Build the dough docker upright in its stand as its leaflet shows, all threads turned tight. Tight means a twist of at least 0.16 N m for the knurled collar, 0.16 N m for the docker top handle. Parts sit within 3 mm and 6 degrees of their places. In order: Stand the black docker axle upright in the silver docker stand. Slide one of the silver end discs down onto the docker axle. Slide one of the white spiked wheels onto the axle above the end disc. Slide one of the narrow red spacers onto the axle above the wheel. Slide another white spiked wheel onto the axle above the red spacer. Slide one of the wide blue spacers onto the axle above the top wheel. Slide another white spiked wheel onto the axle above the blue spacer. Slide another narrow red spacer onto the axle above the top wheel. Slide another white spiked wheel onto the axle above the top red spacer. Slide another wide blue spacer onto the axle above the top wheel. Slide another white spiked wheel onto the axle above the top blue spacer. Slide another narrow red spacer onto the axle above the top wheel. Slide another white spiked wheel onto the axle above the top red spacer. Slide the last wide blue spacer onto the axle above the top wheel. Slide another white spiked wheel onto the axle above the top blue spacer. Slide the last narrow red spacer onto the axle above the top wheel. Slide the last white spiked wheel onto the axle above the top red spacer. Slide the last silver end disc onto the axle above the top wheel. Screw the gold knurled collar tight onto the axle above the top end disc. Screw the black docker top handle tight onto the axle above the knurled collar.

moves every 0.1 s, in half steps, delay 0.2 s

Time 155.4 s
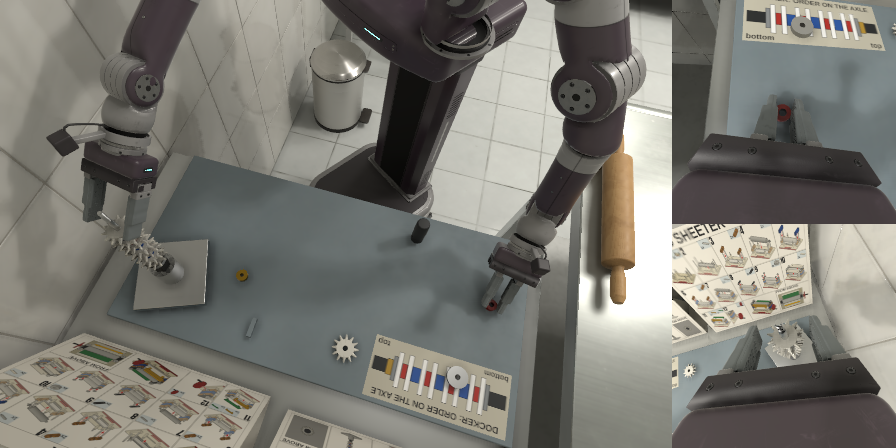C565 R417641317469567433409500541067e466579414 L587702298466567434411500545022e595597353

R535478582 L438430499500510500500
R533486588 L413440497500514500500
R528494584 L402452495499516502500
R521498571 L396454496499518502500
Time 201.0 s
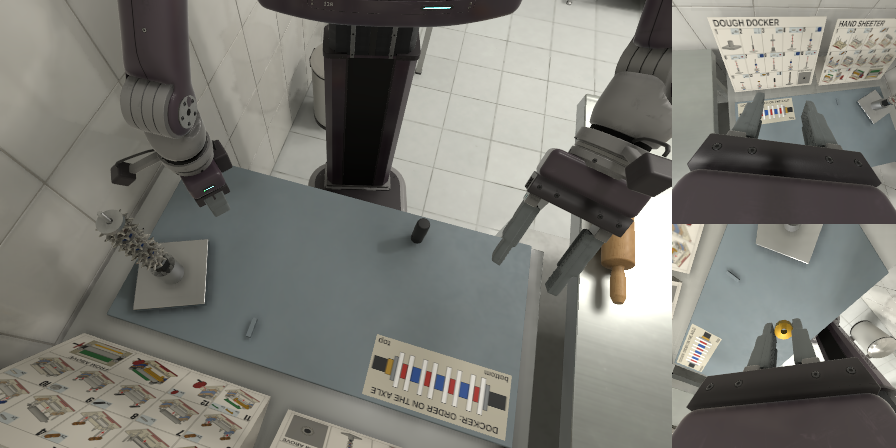C565 R451640327501600499446501584025e465531373 L557603285461569439417501555053e577513367

R416446481
R416444481
R423450482
R432458484
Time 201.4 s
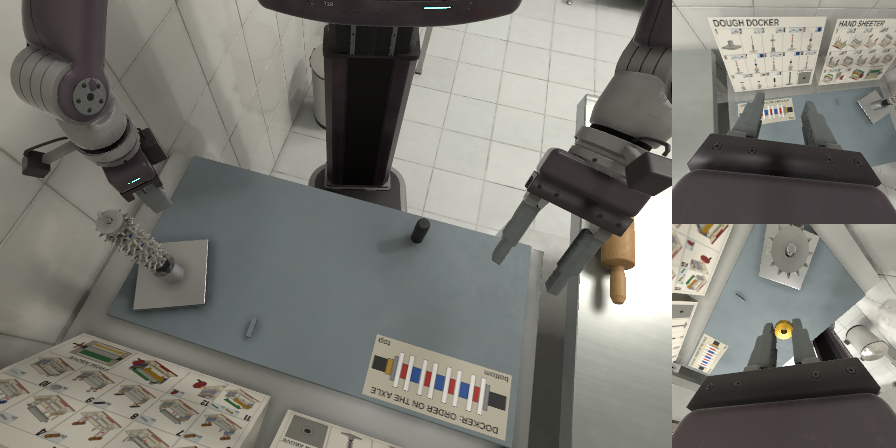C565 R431626321500600500446501584025e457529372 L557603285461569439417501555053e577513367

R454482490
R475506495
R490510499
hold
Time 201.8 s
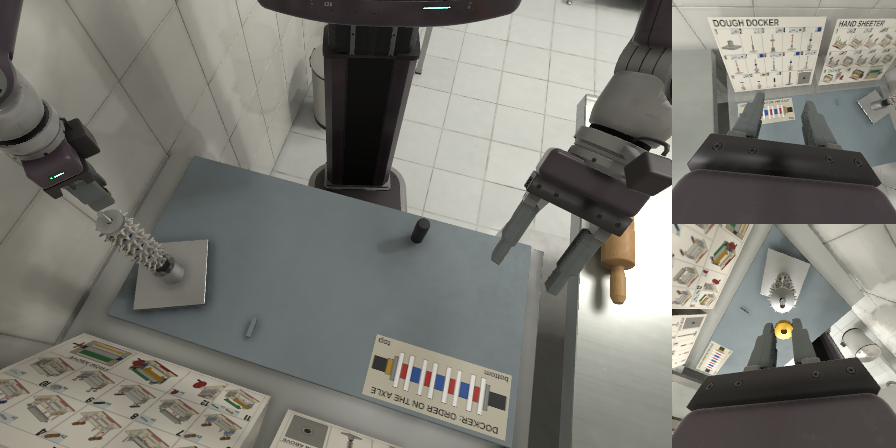C565 R420622319500600500446500584025e451530370 L557603285461569439417502555053e577513367

hold
hold
hold
hold
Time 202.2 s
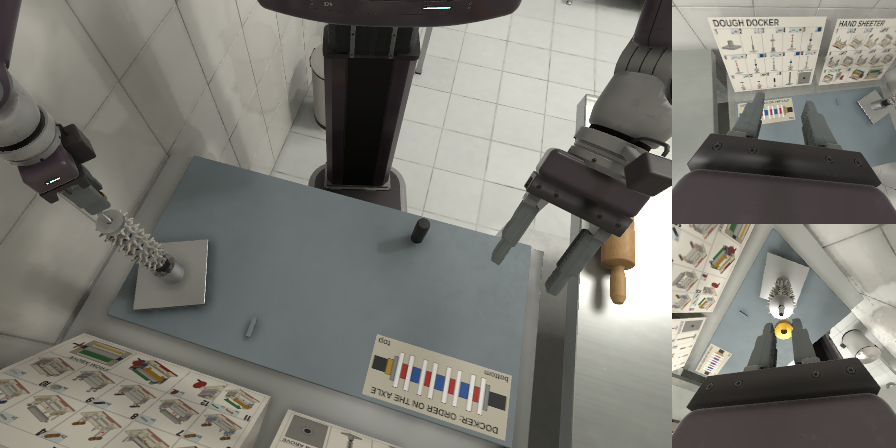C565 R419623319500600500446500584025e451530370 L557603285461569439417501555053e577512367

hold
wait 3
R498502499
R494508495
R492510494e489504485 Le501502498
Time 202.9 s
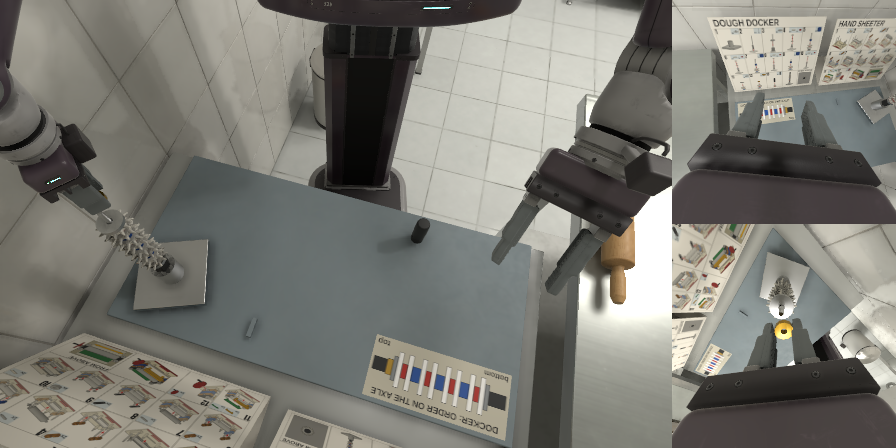C565 R419624318500600500446500584025e451531369 L557603285461569439417501555053e577512367

R492510494e490504487
R495508496e491502489 Le500504500
R497506500e495502493
R500506503e495500493 Le500502500
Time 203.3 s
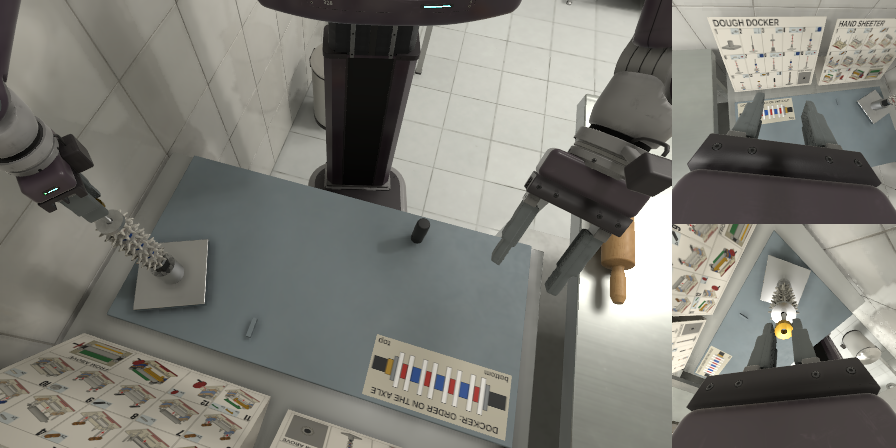C565 R417626316500600500446500584025e449532366 L557604285461569439417501555053e577513367

R502506501e495498493 Le500504500
R503508503e495500493 Le500504500
R502508501
R502504501
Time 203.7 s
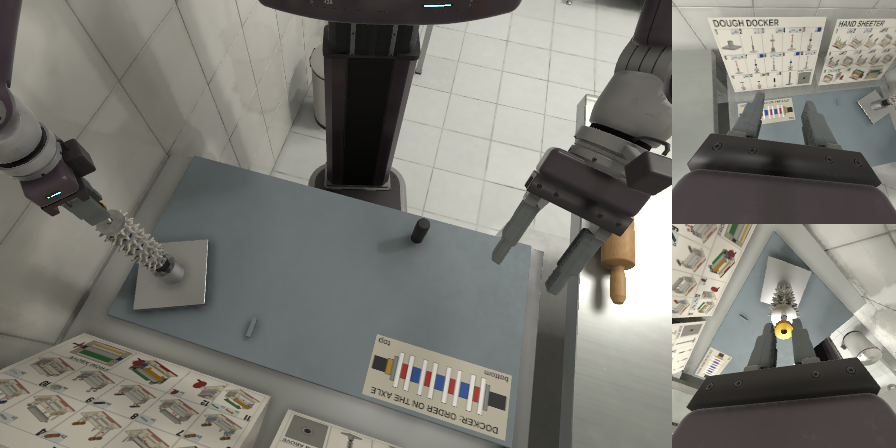C565 R417629316500600500446500584025e448532365 L557603285461569439417501555053e577513368

hold
R502498504
hold
hold
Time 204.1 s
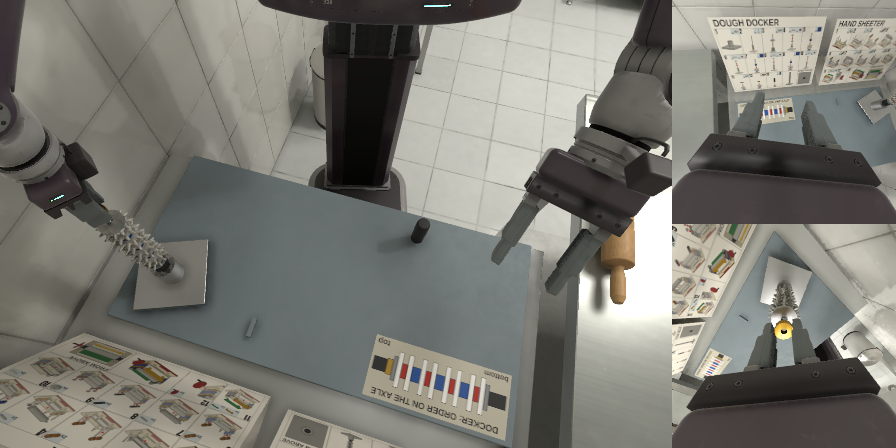C565 R417629316500600500446500584025e448532365 L557603285461569439417501555053e577513368

hold
R502508501
R502516501
R502520501
R502518501498506499500
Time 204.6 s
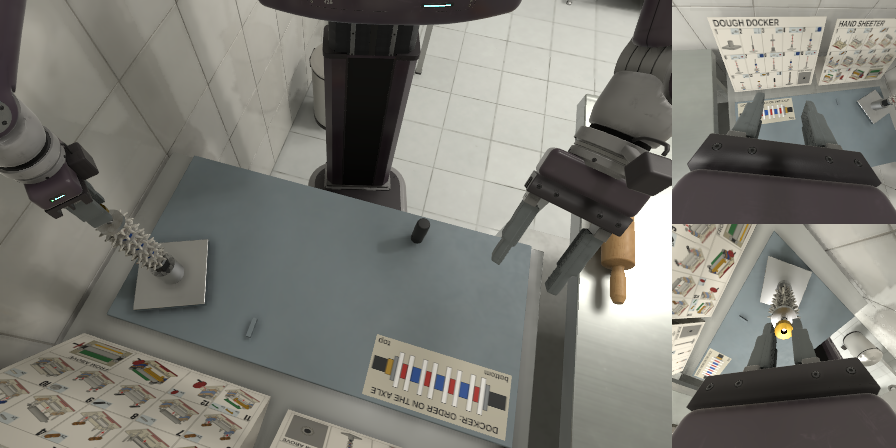C565 R417631317500600500446500584025e447534364 L557603285461569439417501555053e577513368

R502508501498546499500
R502500504500588500500
R502500504500604500500
R502500501500606500500
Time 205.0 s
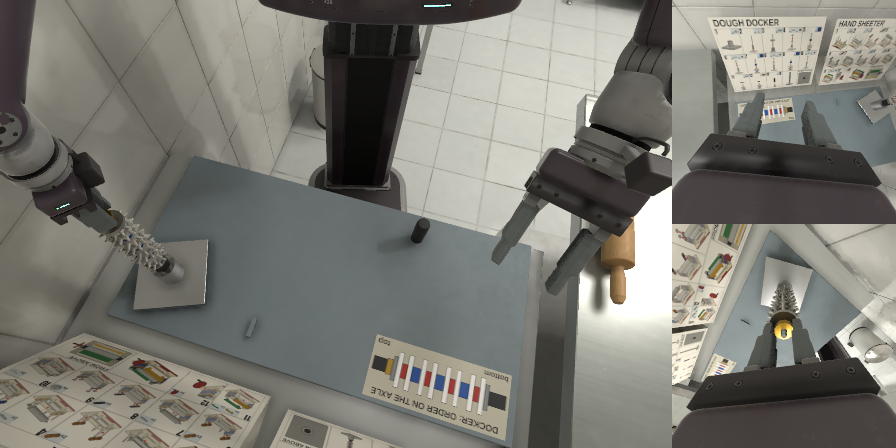C565 R417634316500600499468501595025e447535364 L557603285461569439417502555053e577513368

R502500501500608500500
R503500503500610500500
R503500503500610500500
R500500503500608497500
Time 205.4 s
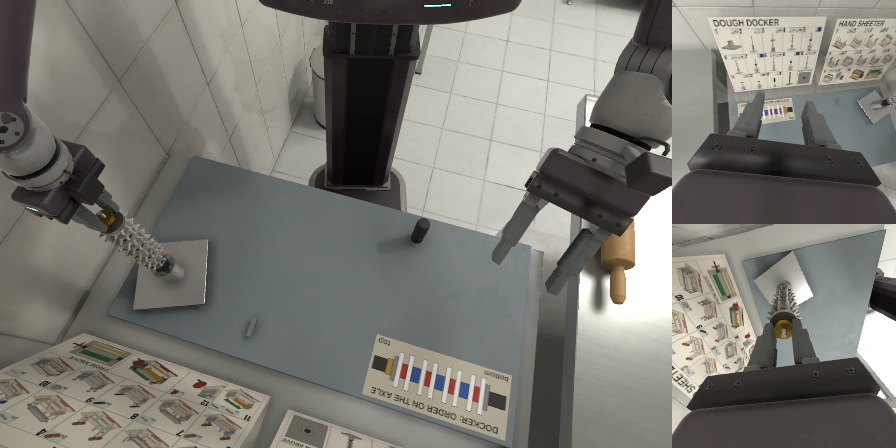C565 R417634316500600499547501588025e447534364 L557603285461569439417501555053e577513368

R500500503500608497500
R503500503500608500500
R503500503500606500500
R503500503500608497500
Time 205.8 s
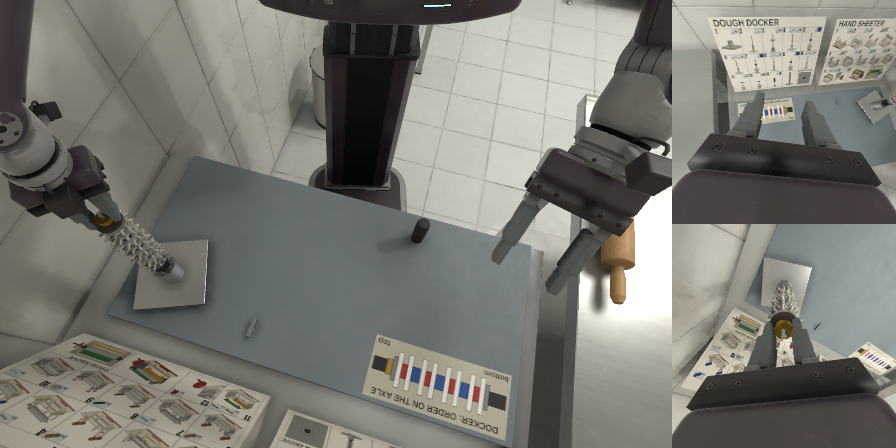C565 R417634316500600499597500524025e446534363 L557603285461569439417501555053e577513368

R502500501500608497500e499508502
R502500501498608499500
R503500503498608499500
R503500503498606499500
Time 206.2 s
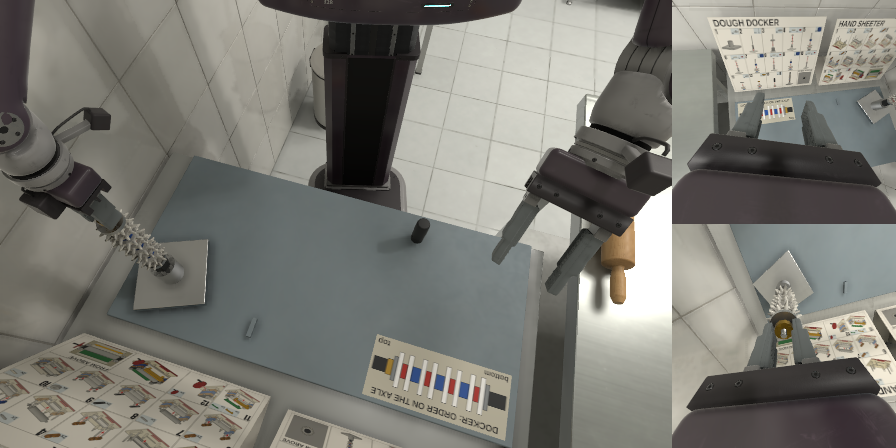C565 R417634316500600500583500444025e447534364 L557604285461569439417501555053e577514368

R502500501498608499500
R502500501498608499500
R502500501498608499500
R502500501498606499500
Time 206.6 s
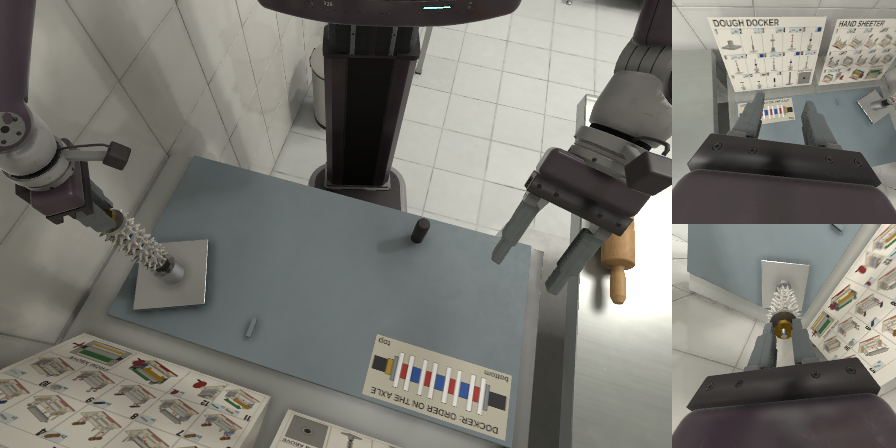C565 R417634316500600500514500401025e446534363 L557603285461569439417501555053e577514368

R502500501498608499500
R502500501498608499500e505508504 Le499494492
R502500501500608500500
R502498501500606500500
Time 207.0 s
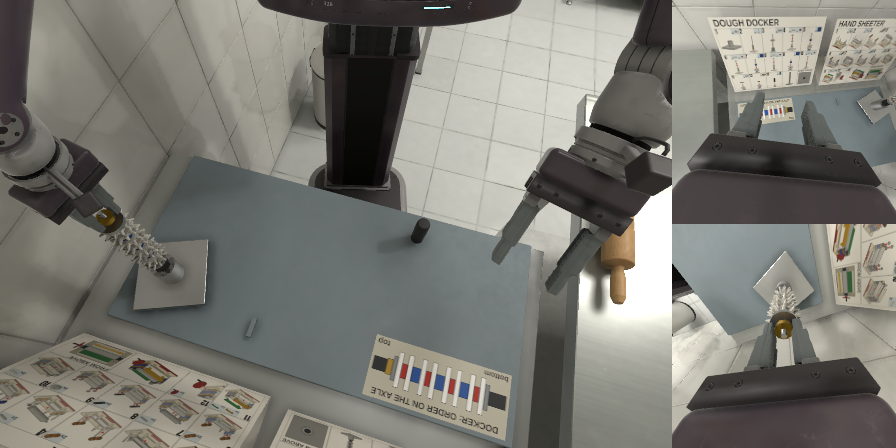C565 R417634316500600500437500422025e446535364 L557603285461569439417502555053e577513367

R503498503500608500500
R503498503500604500500
R503498503500586500500
R502498501500564500500
